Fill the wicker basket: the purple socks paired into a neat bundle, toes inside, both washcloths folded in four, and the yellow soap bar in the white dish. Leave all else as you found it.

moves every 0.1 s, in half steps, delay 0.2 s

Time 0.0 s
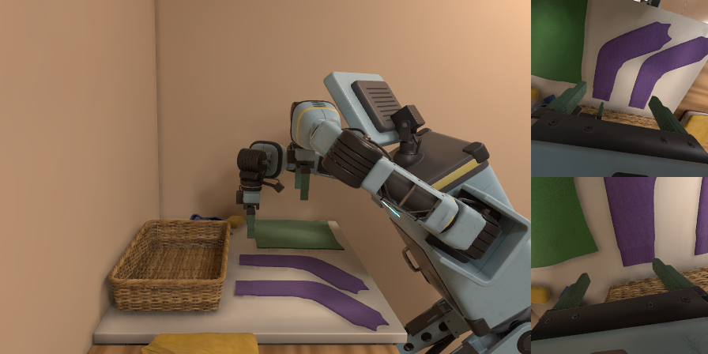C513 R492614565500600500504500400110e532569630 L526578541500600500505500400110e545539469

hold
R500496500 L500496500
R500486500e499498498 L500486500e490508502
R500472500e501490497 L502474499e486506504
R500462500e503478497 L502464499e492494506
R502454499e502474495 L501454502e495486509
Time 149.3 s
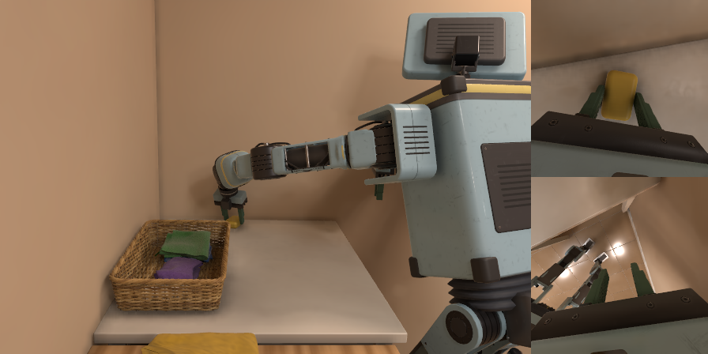C513 R603599618501600500513500599040e674525639 L474630631513593534594500465052e504558549

L498414494501492502500
L496392491500492500500
L499396487499490498500
L495410478500484500500
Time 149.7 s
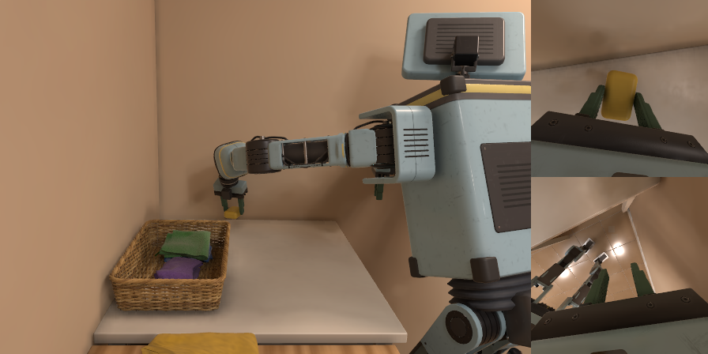C513 R603599618501600500513500599040e674525639 L474618630511593534595501469052e500553544

L489426463500478500500
L481450441500470500500
L478470423499460498500
L475486406499452498500e483482400
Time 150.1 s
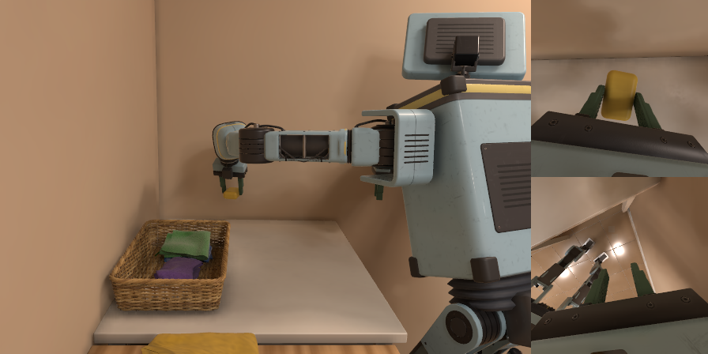C513 R603599618501600500513500599040e674525639 L472600624506593535598501483052e495543535

L473494401500450500500e490484400
L472496399500450500500
L473496396499450498500
L473494396499448498500
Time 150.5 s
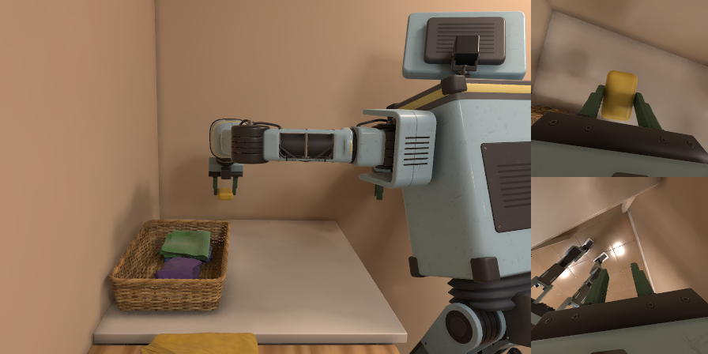C513 R603599618501600500513500599040e674525638 L466597603493593535598501519052e492539513

L473496396500448500500
L471496397500450500500
L470496395500450500500
L472500394499450498500
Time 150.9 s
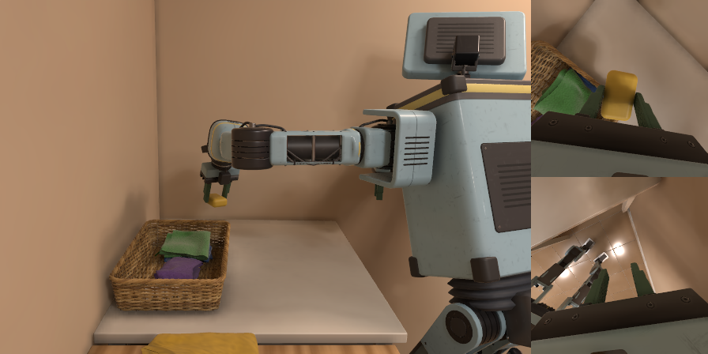C513 R603599618501600500513500599040e674525638 L461596580480593530584500555052e493539493

L472502394499452498500
L470502395500454500500e527500436
L470504395500454500500e530504439
L473504396500456500500e532502443
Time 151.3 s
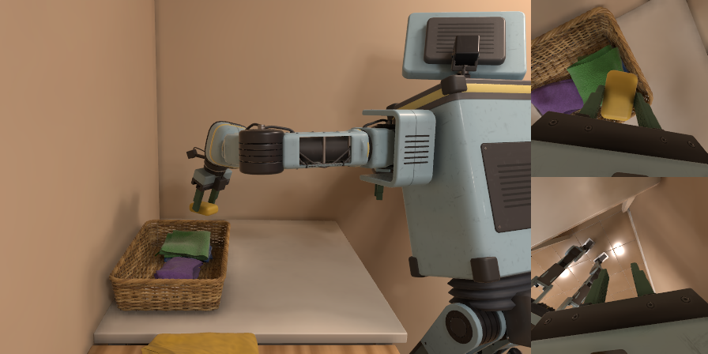C513 R603599618501600500513500599040e674525638 L454596557471593521558500582052e499538477

L473504396498456501500e531500450
L470504395497456499500
L470506395499456498500
L472504394500456500500
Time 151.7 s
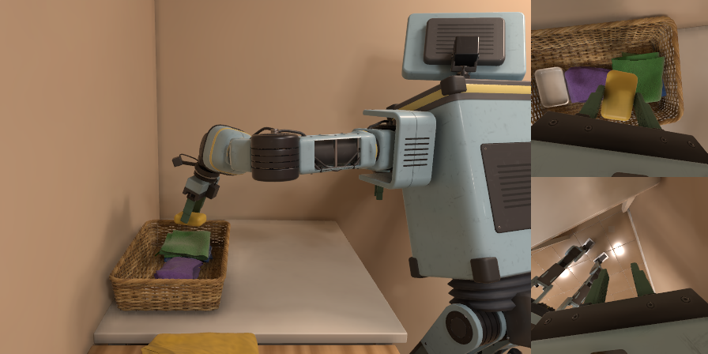C513 R603599618501600500513500599040e674525639 L449597534465593510527500596052e506538464

L475504402500458500500e527502467
L485502439500474500500
hold
hold
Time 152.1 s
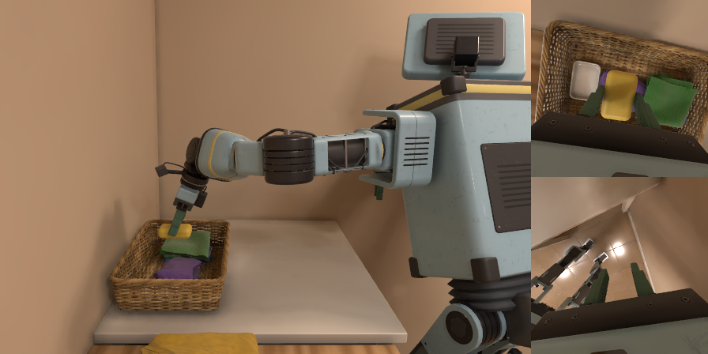C513 R603599618501600500513500599040e674525639 L443598512465594499496499600052e512537456

L501498502
hold
hold
L502514458
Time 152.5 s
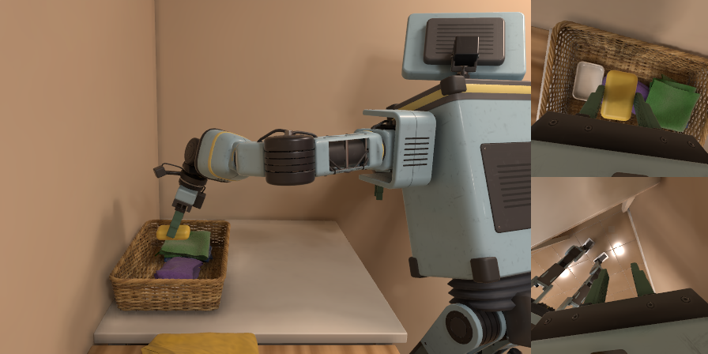C513 R603599618501600500513500599040e674525639 L443598512464593498495500600052e512538455

L503530416499500498500
L504540407e543504458
L505546426e529510472
L503560457e512510488
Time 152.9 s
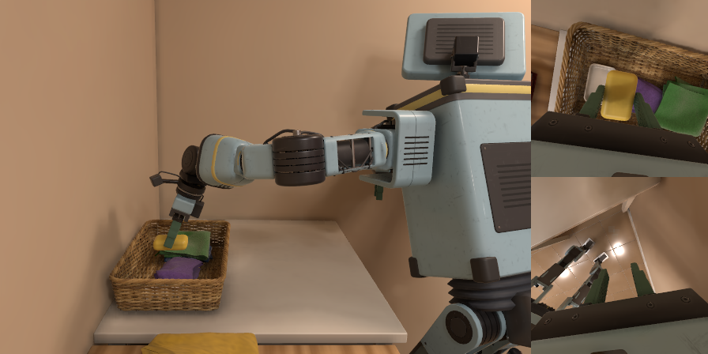C513 R603599618501600500513500599040e674525639 L443602500465594498495500600052e517537451

L500570485499500498500e495510504
L498572496e488512512
L499566498
L502548499
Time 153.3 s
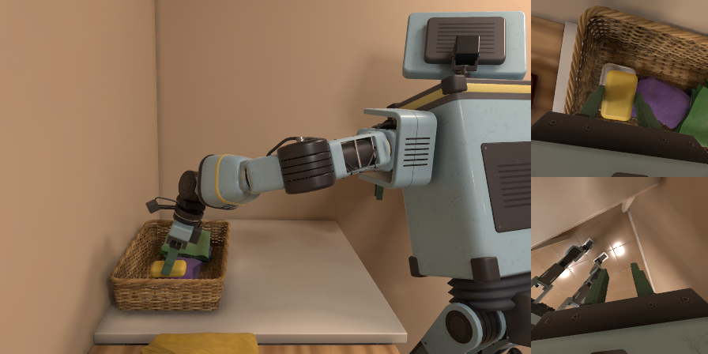C513 R603600618501600500513500599040e674525638 L444616492466594498495500600052e520539448

L503530501501500502510
L500514500500500500507
L500502500
L500496500
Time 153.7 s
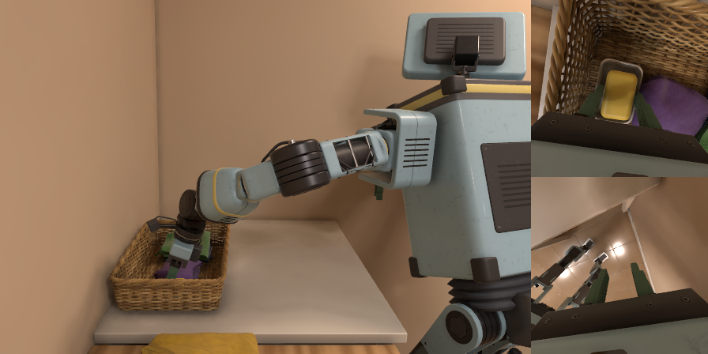C513 R603599618501600500513500599040e674525639 L444626492466594498495500600060e517541450

L500488500
L500452500
L501414502e522488480
L504398505e522488480
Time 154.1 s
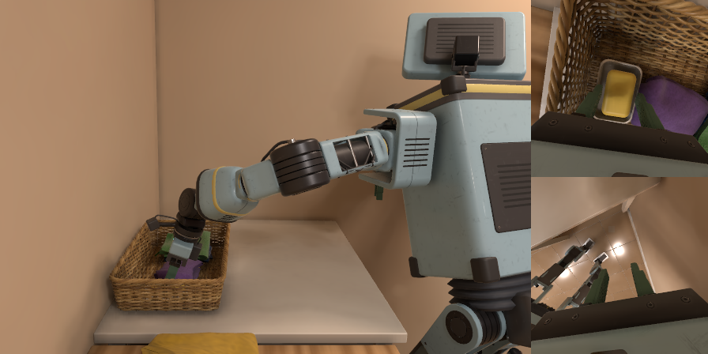C513 R603599618501600500513500599040e674525639 L444623492466594498495500600059e517541451

L507398512e514486487
L513408529e505486496
L520418548e495490504
L527424562
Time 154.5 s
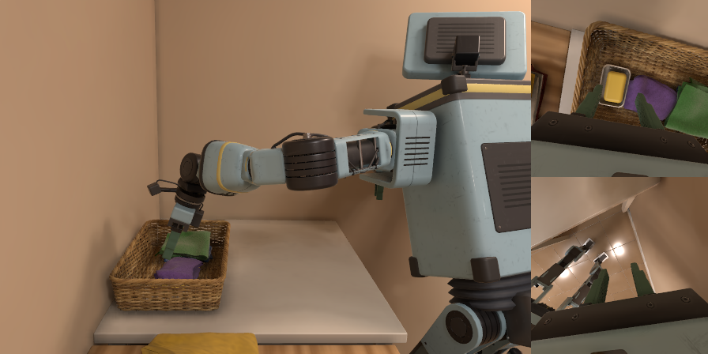C513 R603599618501600500513500599040e674525638 L445602494466594498495500600059e521538447

L528434566
L518462542
L506488515
hold
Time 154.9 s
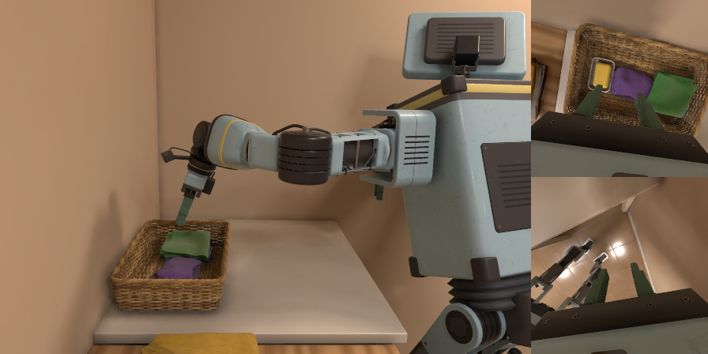C513 R603599618501600500513500599040e674525638 L450586507466594498495500600059e519535449

hold
hold
hold
hold
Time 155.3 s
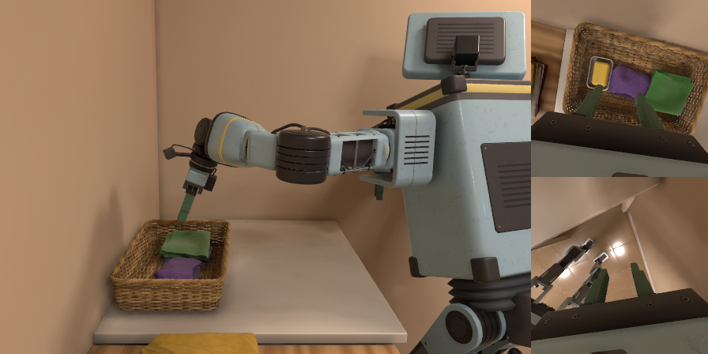C513 R603599618501600500513500599040e674525638 L451586507466594498495500600059e518535450

hold
hold
hold
hold
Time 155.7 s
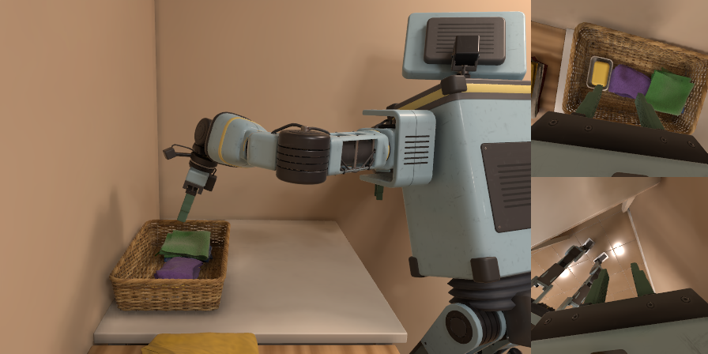C513 R603599618501600500513500599040e674525638 L451586507466594498495500600059e518535450

hold
hold
hold
hold
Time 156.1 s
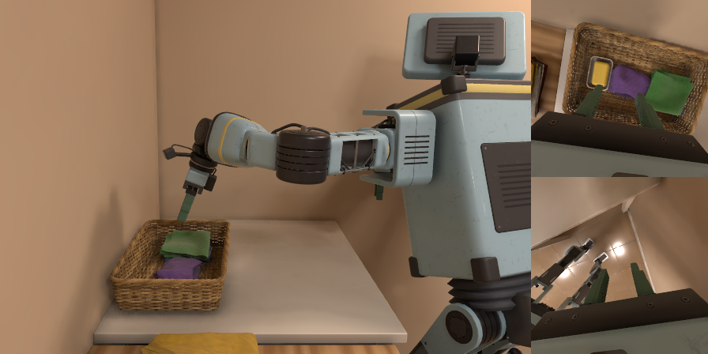C513 R603599618501600500513500599040e674525638 L451586507466594498495500600059e518535450

done
